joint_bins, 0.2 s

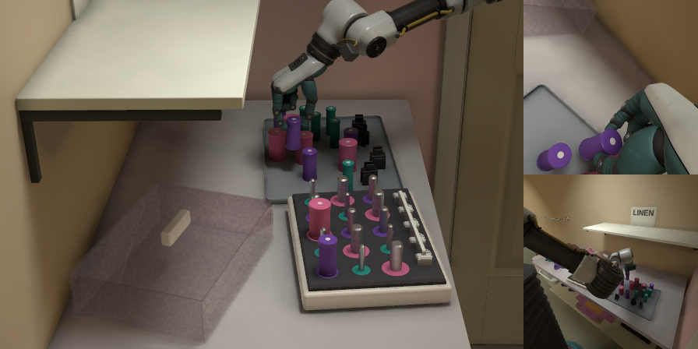R joints -10 54 87 37 -44 28, 401 -576 111, 0 0 -100, 93 -38 0, 12, tips 15 27 124, 15 65 125, 7 44 68, -10 40 61, -21 40 55. Torso joints 435. Base. Camera 1256 706 826, -46 -75 -47, -85 53 -3

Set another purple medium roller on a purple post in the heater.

133 123 144 117 112 135 0 129 128 128 128 128 128 128 128 126 128 129 127 128 128 127 128 128 128 128
